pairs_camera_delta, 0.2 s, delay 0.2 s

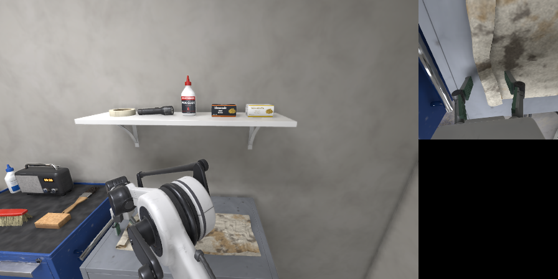R -381 434 736, 0 95 31, 100 1 -3, 75. Base. Head 3 18. Camera 691, 0 -95 -31

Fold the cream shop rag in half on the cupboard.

position x=-23 y=-1 z=+1 rotation rx=-0.1 ry=+0.1 rz=+0.1 grip=-5 | base forward=+0 left=+0 turn_left=+0.0
